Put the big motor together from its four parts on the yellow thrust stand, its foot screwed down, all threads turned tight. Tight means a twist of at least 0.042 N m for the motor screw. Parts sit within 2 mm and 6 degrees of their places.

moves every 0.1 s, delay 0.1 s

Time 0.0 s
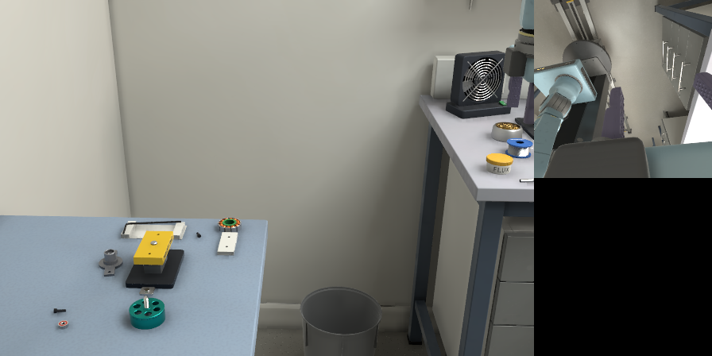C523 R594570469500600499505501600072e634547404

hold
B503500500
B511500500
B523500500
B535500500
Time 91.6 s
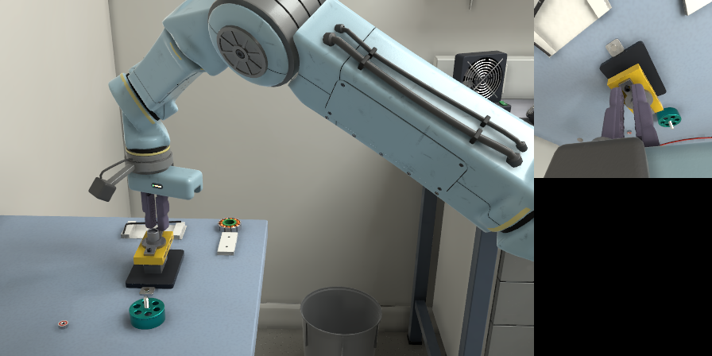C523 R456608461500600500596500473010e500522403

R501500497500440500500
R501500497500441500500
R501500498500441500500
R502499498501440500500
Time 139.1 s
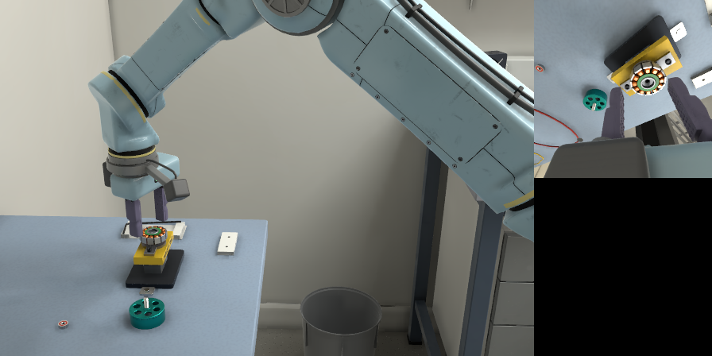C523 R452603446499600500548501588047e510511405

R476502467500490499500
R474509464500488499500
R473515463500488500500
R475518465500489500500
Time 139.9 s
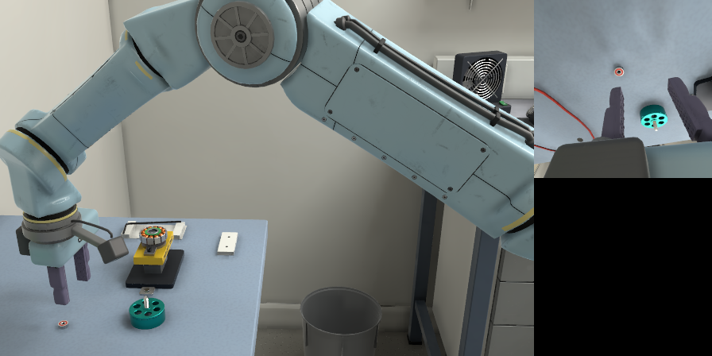C523 R432614419501600500521500598047e498520393

R497506495500499501500
hold
R500500500
hold
hold
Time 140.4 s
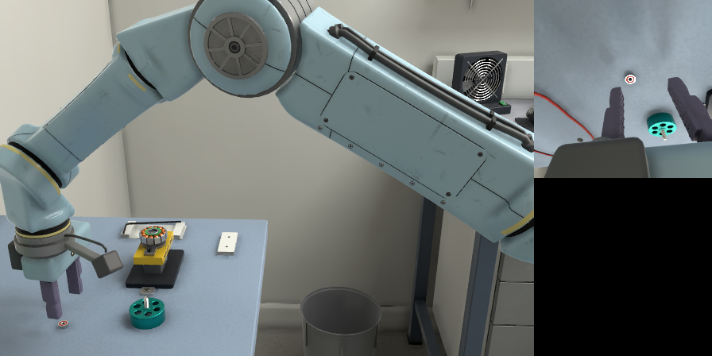C523 R431616417500600500519500598047e496522392

hold
R500503500500500500472
R500507501
R500511501
R501512501
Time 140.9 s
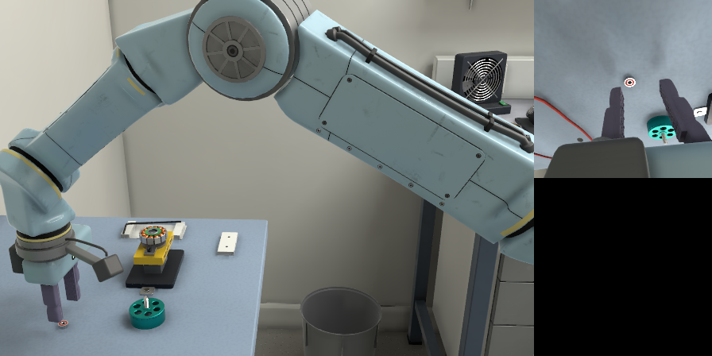C523 R431619417500600500519500598032e496523393

R501510500
R500506500
hold
hold
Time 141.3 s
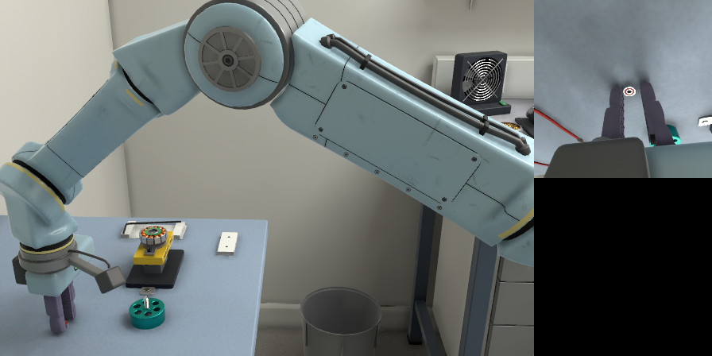C523 R431622417500600500519500598019e495525393

hold
R500500500500500500482
hold
hold
hold
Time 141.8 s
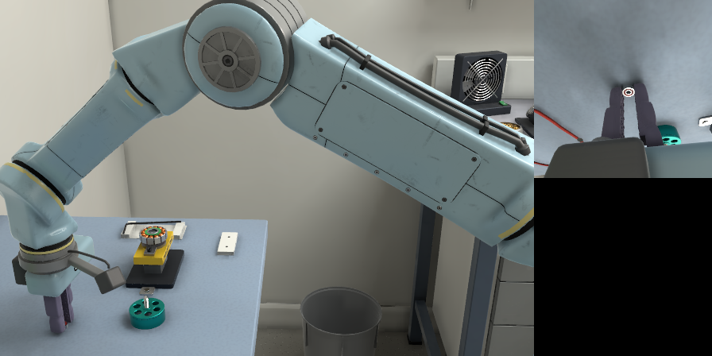C523 R431622417500600500519500598012e495525393

hold
hold
R500497500
R500491500
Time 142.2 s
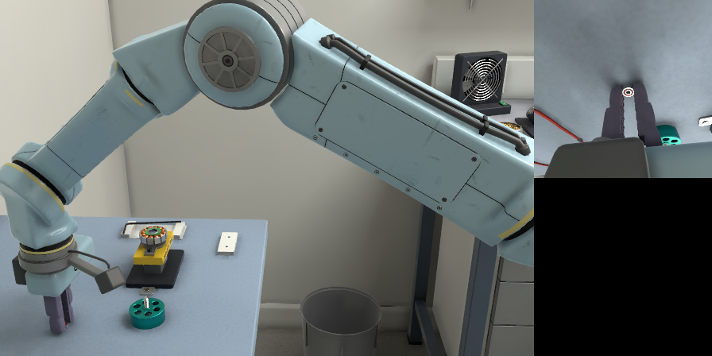C523 R431622417500600500519500598012e495525393

R501487502
R503486504
R508483511
R514478520
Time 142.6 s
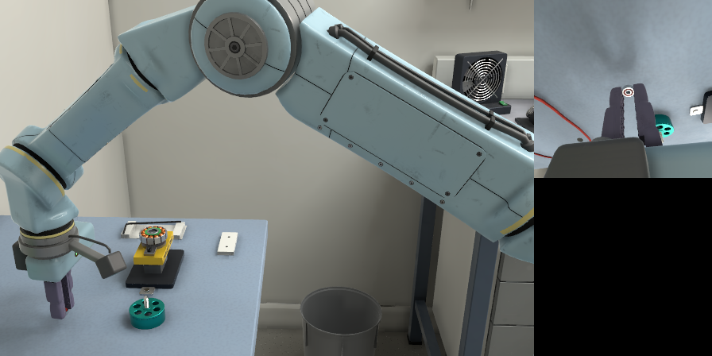C523 R432617419500600500519500598012e496522393

R520474529
R525477534
R527481537
R528484540
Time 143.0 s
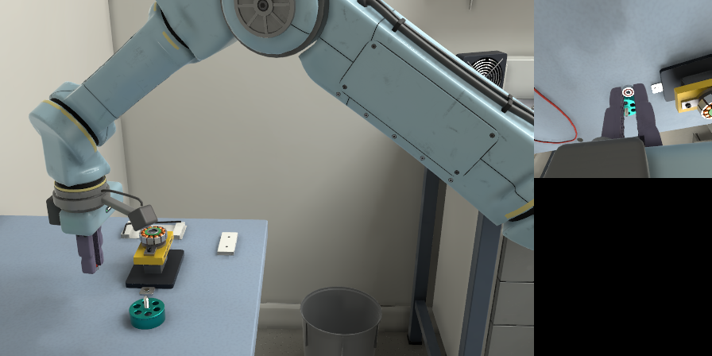C523 R442606432500600500519500598012e503515399

R528489539
R527495537
R522499530
R514502520
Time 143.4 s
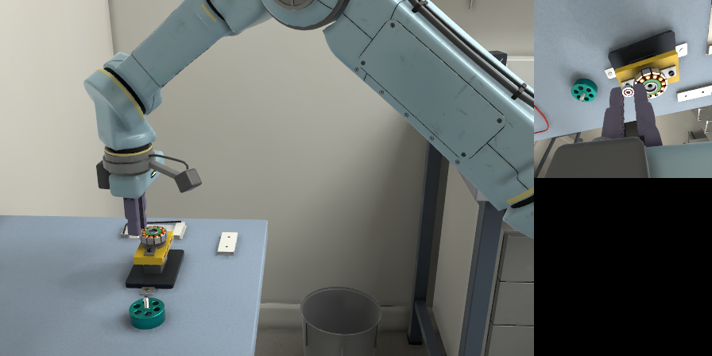C523 R453603448500600499519501598012e511510407

R507503511
hold
R501500501
hold
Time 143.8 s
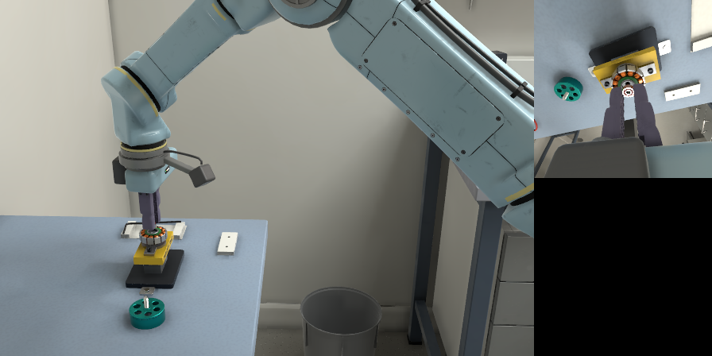C523 R456603452500600500519501598012e513511411

R500500500
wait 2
R500502500499500495500
R500503500498500489500
R500504500498499488500
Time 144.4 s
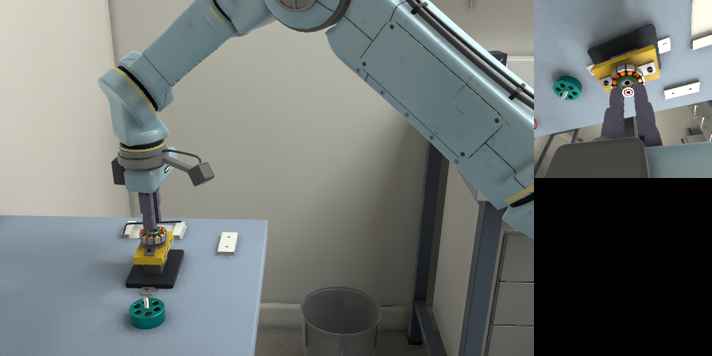C523 R456604452505600499519500598012e512512411

R501504500499499491500
R501503500499500495500
R499503500
R498502500
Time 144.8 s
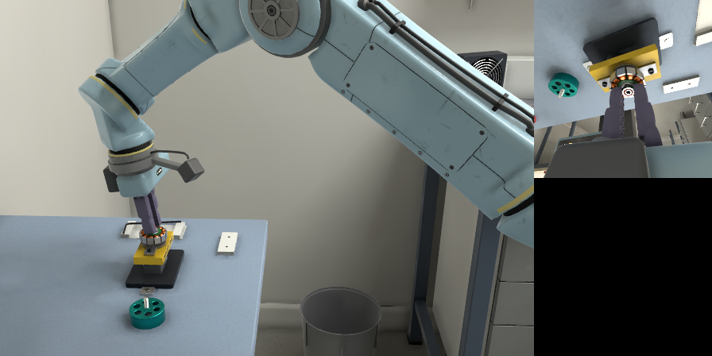C523 R456605452516599497518500598012e507517411

R498502501500500501500
R498502501501500506500
R499501501503500512500
R499501501503500512500
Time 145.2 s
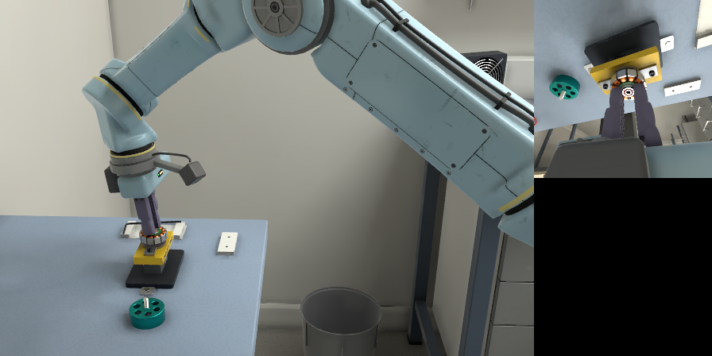C523 R456606452510599498519501598012e508517411

R500502501502500509500
hold
hold
hold
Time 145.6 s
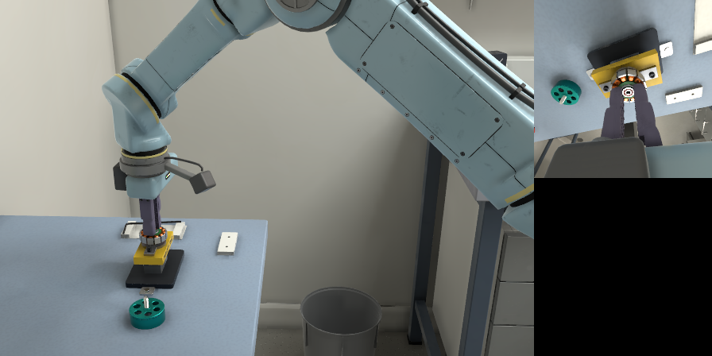C523 R456606452500600500519500598012e512512411

R499502500500500500510
R499502500500500500504
hold
R500501501
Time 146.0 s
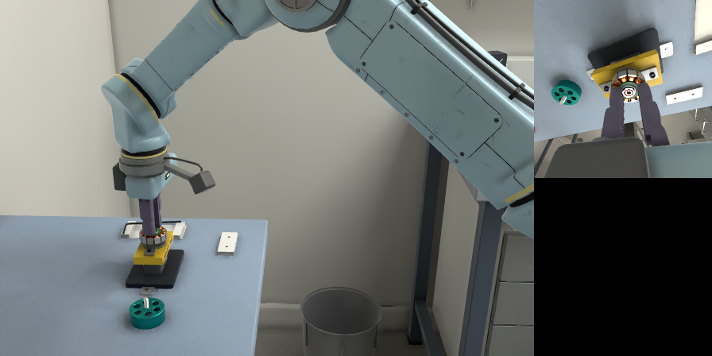C523 R456606452500600500519500598016e512512411

R500500501
R500498500
R500496500
R500495500
R500496499
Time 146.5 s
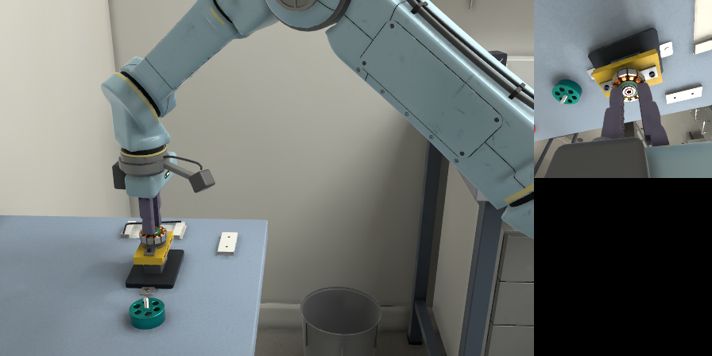C523 R456605452500600500519500598016e512511411

hold
R500499500
hold
hold
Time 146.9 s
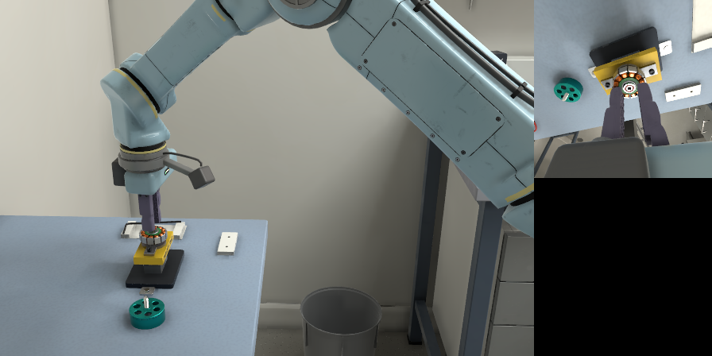C523 R456604452500600500518500598016e513511410

R500500500500500500484
hold
hold
hold
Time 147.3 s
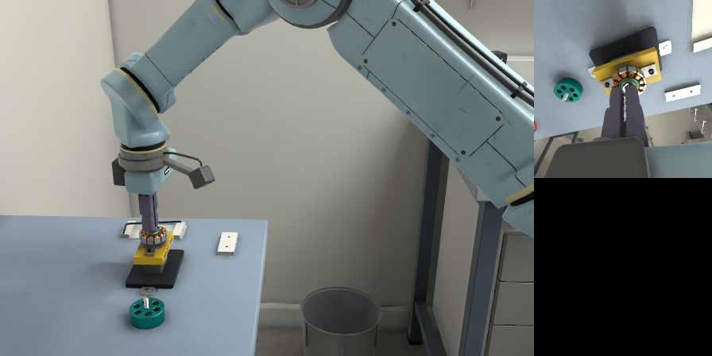C523 R456604452500600500519500598000e513511410

R501500501
R501501503
R501503504
R501507504
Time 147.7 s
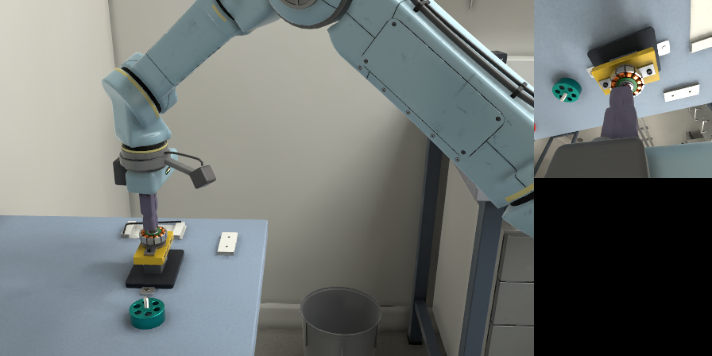C523 R456604453500600500519500598000e513511411

R500510502
R500514501
R500520501
R500522501
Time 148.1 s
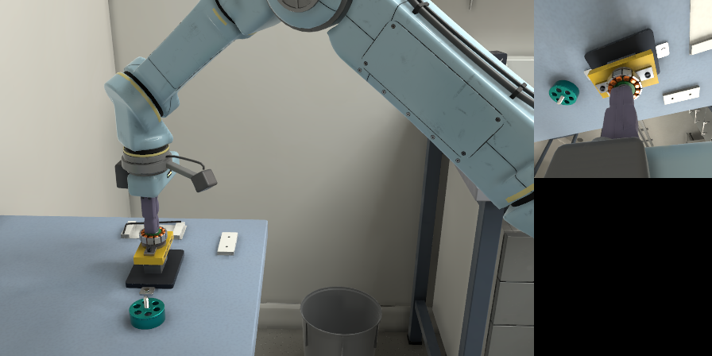C523 R457606453499600500519500598000e512512412

R500524501
hold
R500522501
R500516501
R500507501
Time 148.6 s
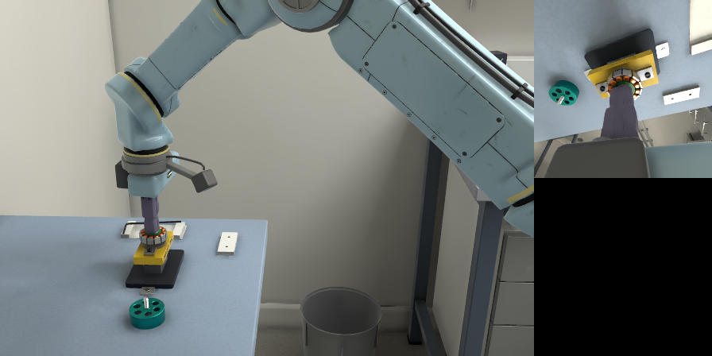C523 R457606453499600500519500598000e512512412

R500495501
R500487501
R500483500
R500487500
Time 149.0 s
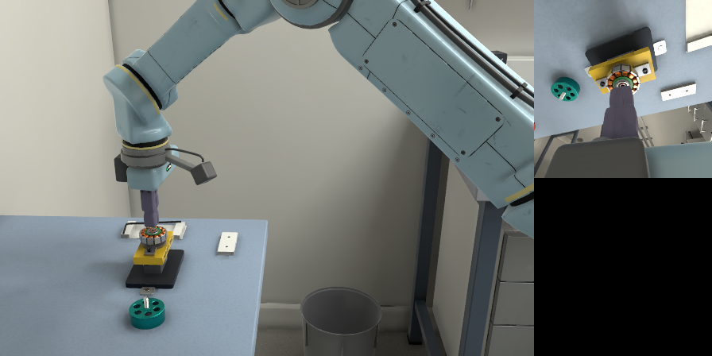C523 R457602453500600500519500598000e513511411

hold
hold
hold
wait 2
R501499495500497500540
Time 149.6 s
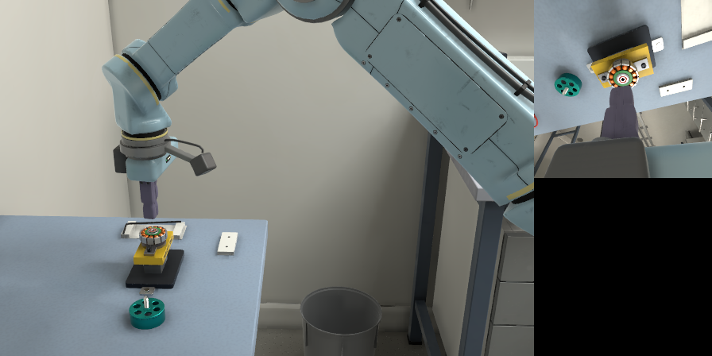C523 R457600453500600500519500598000e514509411

R502498488500493500540
R503498477500488500540e503489487
R504500468500483500540
R506505461500478500537
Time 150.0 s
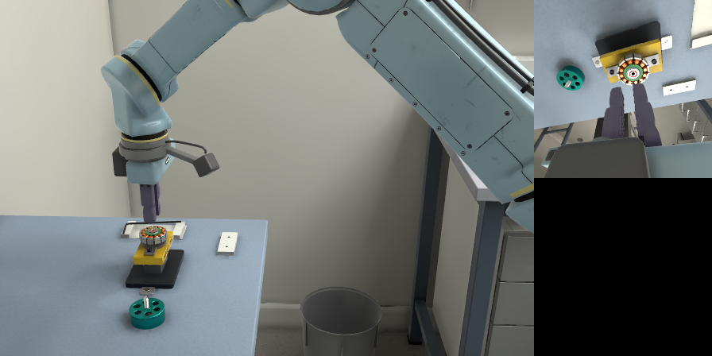C523 R457599448500600500508500600018e515507408

R507510458500476500500
R506515458501476500500
R506519458500477500500
R505522464500481500500
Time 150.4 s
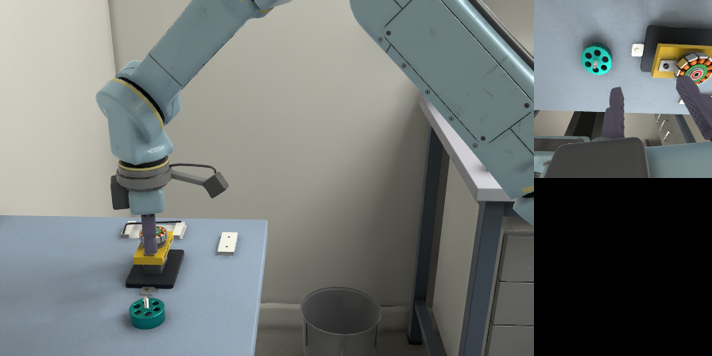C523 R460603431500600500474500597055e517501401

R504522474500485500500
R502519482500490499500
R502514491500495500500
R501507497
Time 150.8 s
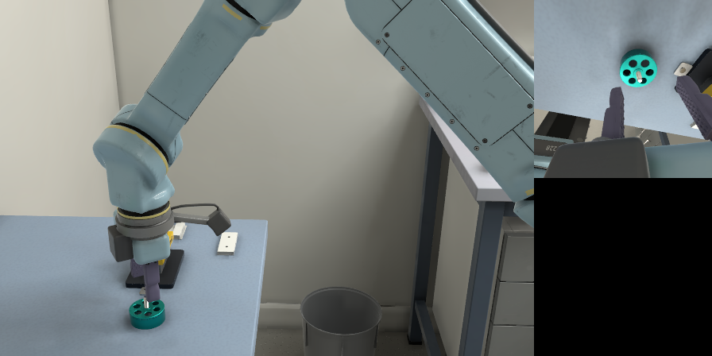C523 R462612418500600500452500588055e515502399

hold
R500500500
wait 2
R500503500
R499506500
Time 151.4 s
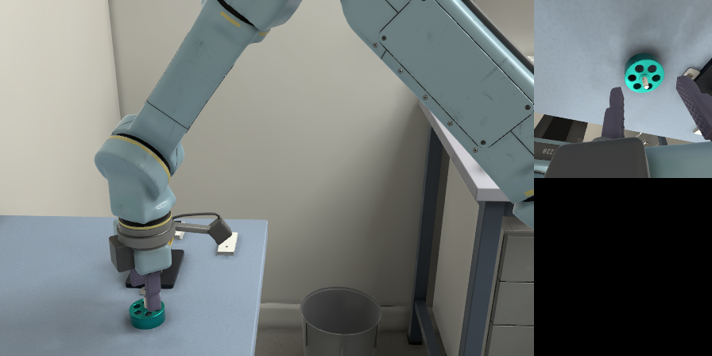C523 R462614417500600500451500587055e515503399

R499510500
R499512500
R500513501
R500511501
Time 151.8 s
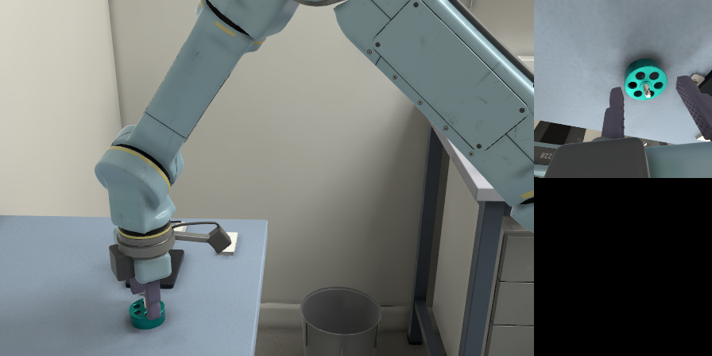C523 R462618417500600500451500587055e513505400

R500508501
R499505500
hold
hold
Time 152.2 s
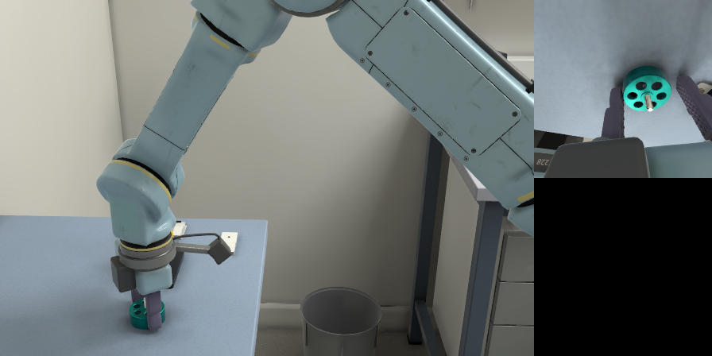C523 R462622418500600500451500587055e511507401

hold
R500500500500500499460
R500500500500500499460
R500500500500500500460
R500500500500500501460
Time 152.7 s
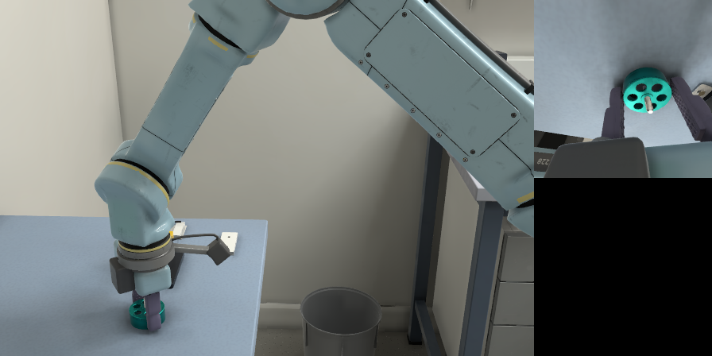C523 R462622418500600500451500587046e510507400

R500500500500500500490
R500500500500500500490
R500497500500500500490
R500492500
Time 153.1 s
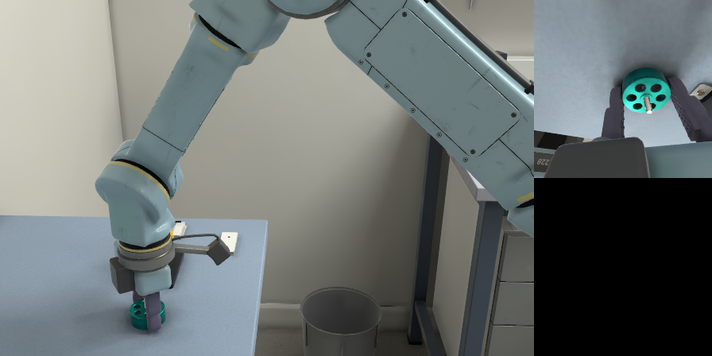C523 R462622418500600500451500587046e511507401

R500487502
R499484505500502501500
R498478512500506500500
R496470522500511500500
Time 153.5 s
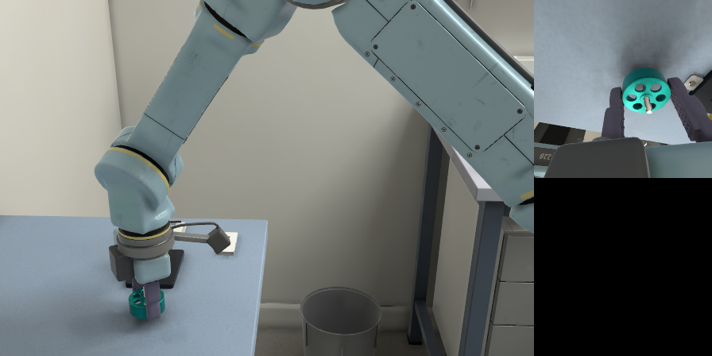C523 R461617419499600500452500588046e513505400

R494466532500516500500
R494468540500520500500
R493478543500522500500
R493489544500522500500
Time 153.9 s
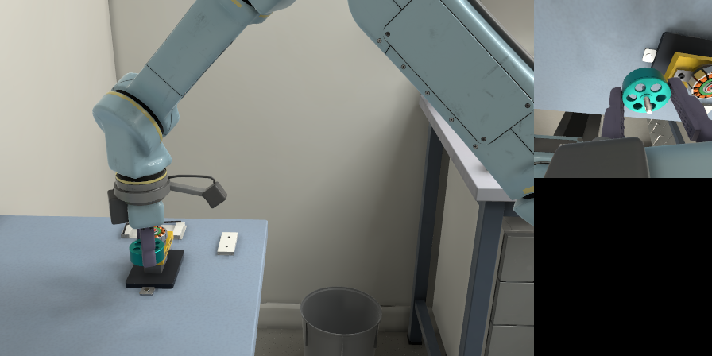C523 R459603431500600500473500596046e517502402

R494499536500518500500
R496505524500512500500
R498506512500506500500
R499503504
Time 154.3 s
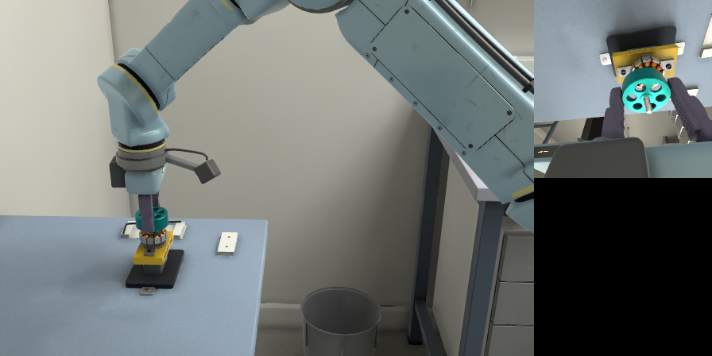C523 R457602447500600500500500600046e515507408

hold
hold
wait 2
R499501500
R499503500
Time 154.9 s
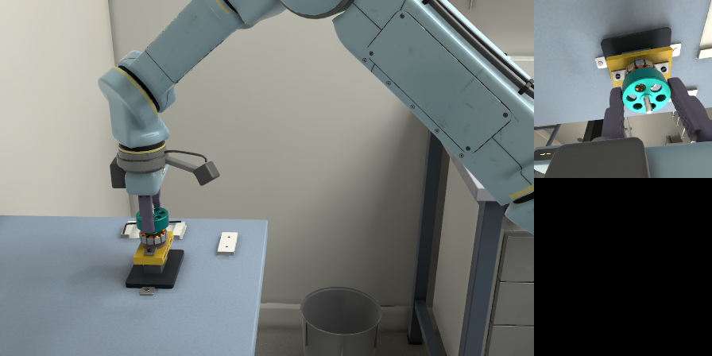C523 R457602448500600500501500600046e514508409

R500506499
R500508499
R500510500
R500510500
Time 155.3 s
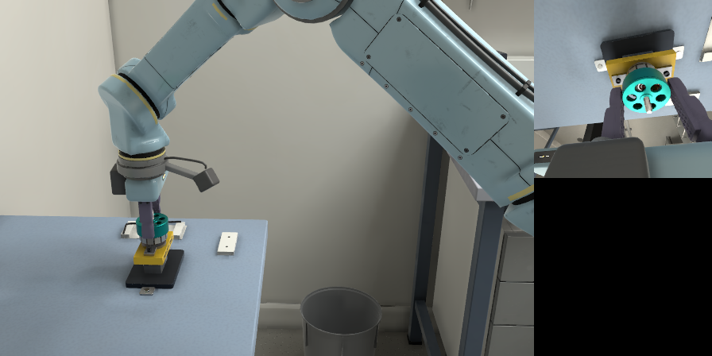C523 R456605448500600500501500600046e513509409

R500509500
R500506500
R500503500
hold
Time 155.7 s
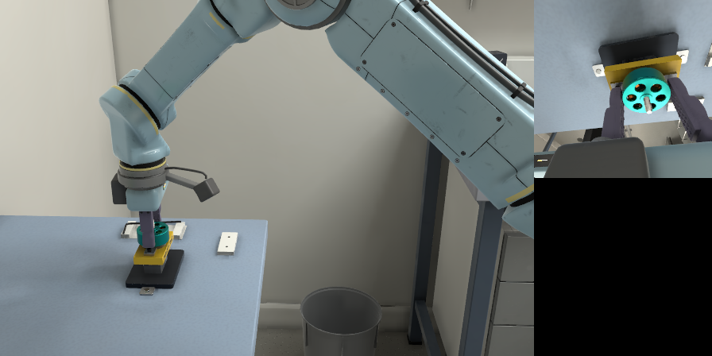C523 R456608448500600500501500600046e512511410

hold
R500501500499500500510
R500501500499500500508
hold
hold
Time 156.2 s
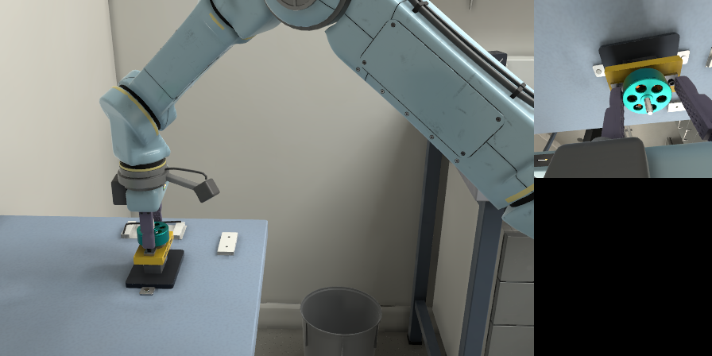C523 R456609448500600499501501600054e512511410

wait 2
R500500500500500500518
hold
R500498499501500500500
R500496498
R500490498
R500484499
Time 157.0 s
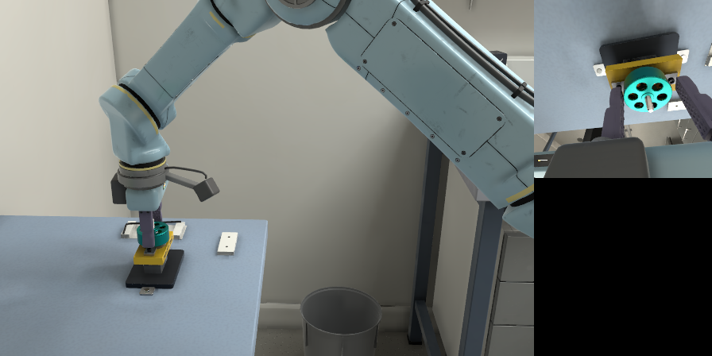C523 R456608447500600500501500600057e512510409

R500475499
R500469499
R500466499
R500468500
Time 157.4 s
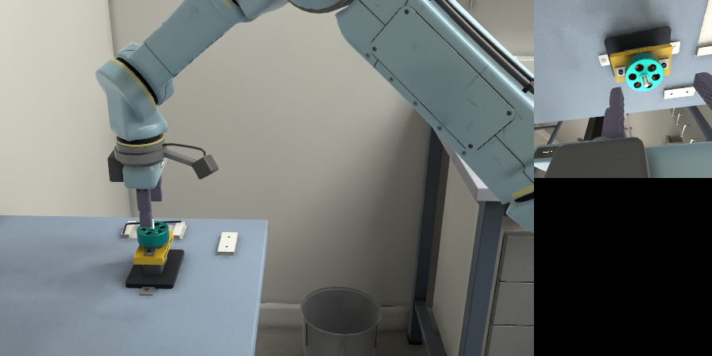C523 R456598447500600500501500600072e515506407

R500475500
R500484500
R500494500
hold
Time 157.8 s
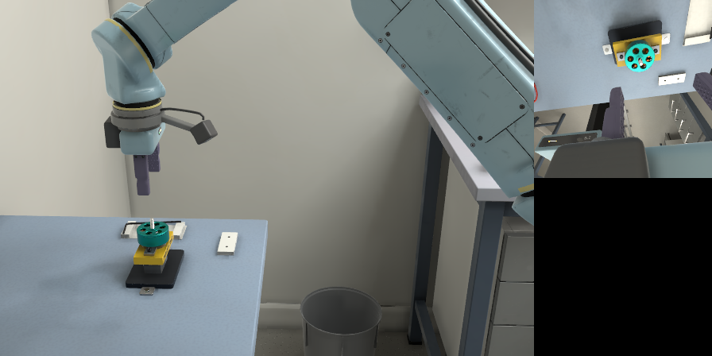C523 R456587447500600500501500600072e518502405

R500500500
hold
hold
hold
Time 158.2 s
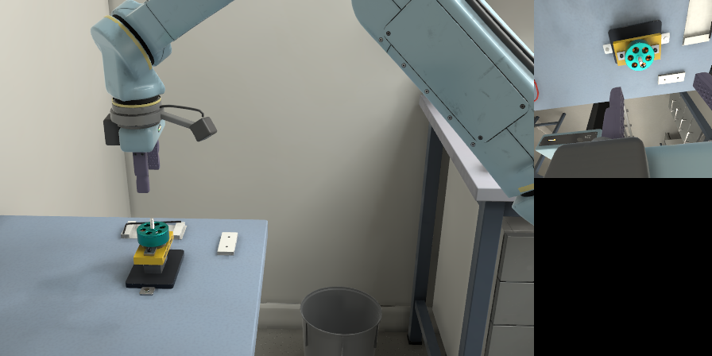C523 R456586447500600500501500600072e519502405

hold
hold
hold
hold
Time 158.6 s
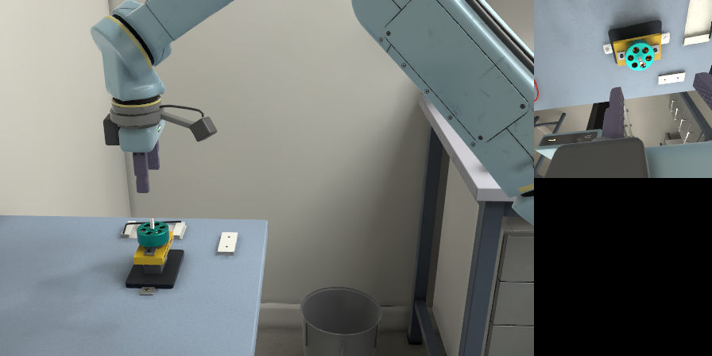C523 R456586447500600500501500600072e519502405

done
